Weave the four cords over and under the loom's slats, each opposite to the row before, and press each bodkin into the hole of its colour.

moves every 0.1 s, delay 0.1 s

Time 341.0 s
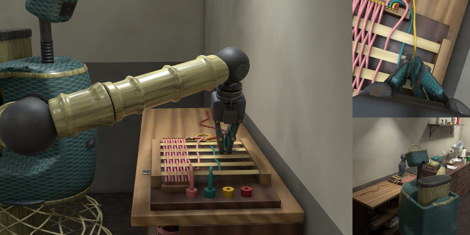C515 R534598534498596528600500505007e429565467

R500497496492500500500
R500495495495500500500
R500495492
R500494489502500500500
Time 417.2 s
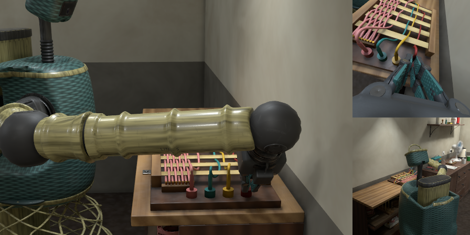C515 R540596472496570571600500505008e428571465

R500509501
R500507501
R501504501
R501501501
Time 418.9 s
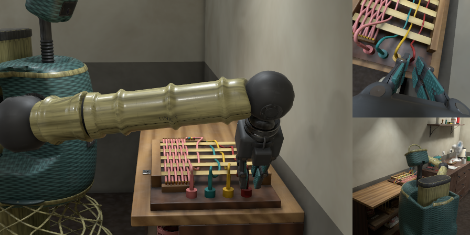C515 R541594472498588548600500505018e425563466

R500491505473500499500e493477505
R500491505473500499500e495478506
R500494503479500499500e496483505
R500497502490500500500e499492503
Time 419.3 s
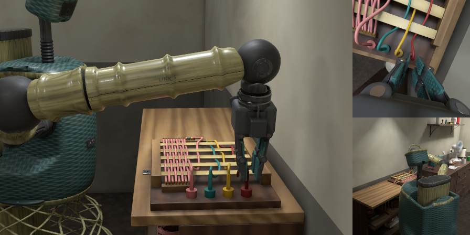C515 R540590473500600509600500505018e422553468

hold
R500501500500500500500
hold
R500499501500500500482
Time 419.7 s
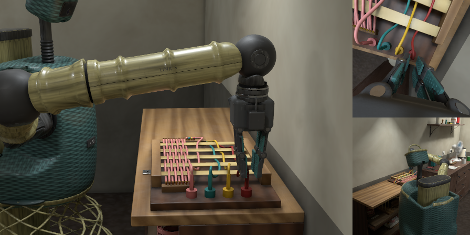C515 R540590473500600500600500505018e422551469

hold
hold
hold
R500501500
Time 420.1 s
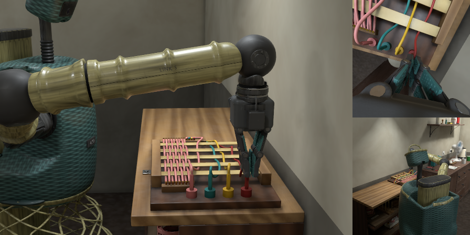C515 R540590473500600500600500505004e422551469

R500505500
R500509500
R500512499
R500515498
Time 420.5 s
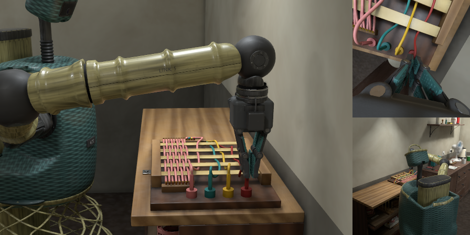C515 R540590473500600500600500505004e421551468

R501515498
R501514498
hold
hold
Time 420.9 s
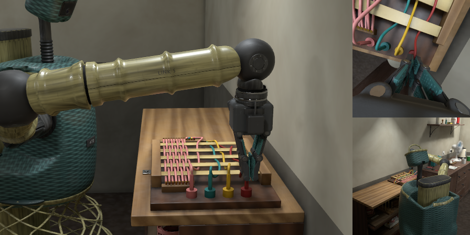C515 R540592473501600501600499505004e421552468

hold
R500505500
R500498501
R500496501
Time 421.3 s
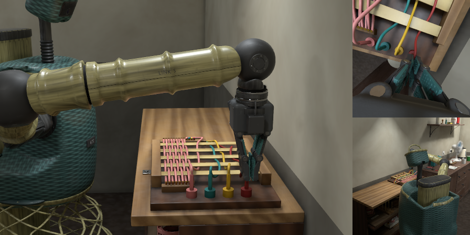C515 R540591473500600501600500505004e421552468

hold
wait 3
R500497501
hold
hold
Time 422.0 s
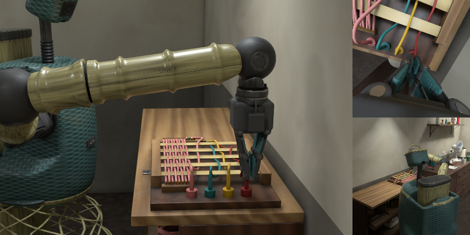C515 R540591473500600500600500505004e421551469

R500498501500500500526
hold
hold
hold
R500499500e501504499
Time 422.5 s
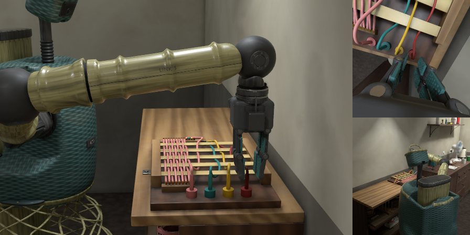C515 R540590473500600500600500505030e421551469

R500494497501500500500
R499488494502500500500
R494480494507500500500
R489475493513500500500
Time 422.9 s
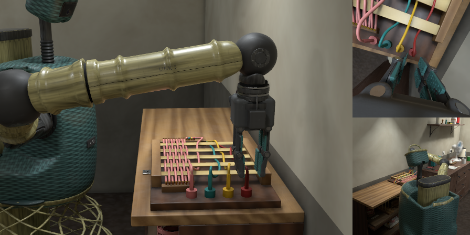C515 R540588472500600502600500505030e422551469

R485474492519500501500
R483474494522500501500
R485478496520500501500
R487482497517500501500e499509496
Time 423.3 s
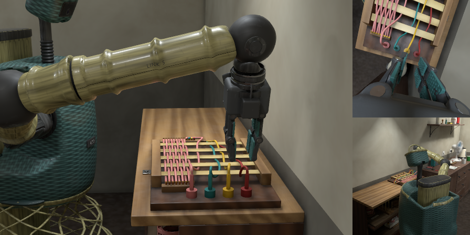C515 R534577468499596528600500505030e419552468

R491488498512500501500
R494493499508500501500
R497496501
R499498501501500500500
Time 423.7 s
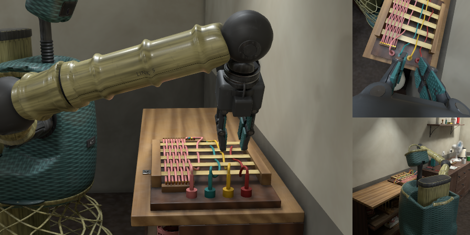C515 R530571467498589546600500505030e419555466

hold
hold
hold
hold
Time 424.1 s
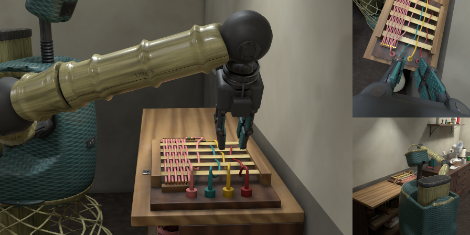C515 R530571467498588547600500505030e419555466

hold
hold
R500501502
hold
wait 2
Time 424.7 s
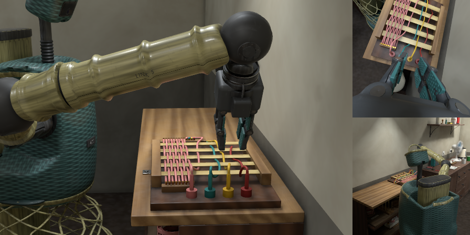C515 R530571467498588547600500505030e419555466

hold
hold
hold
hold
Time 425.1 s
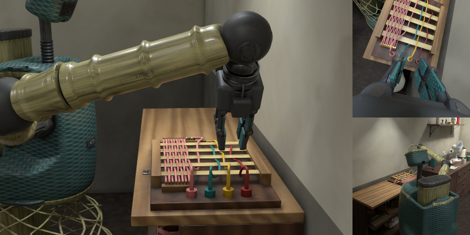C515 R530571467498588547600500505030e419555466

hold
hold
hold
hold
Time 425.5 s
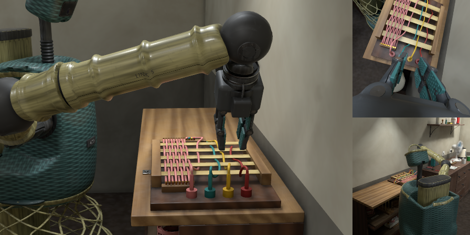C515 R530571467498588547600500505030e419555466

done
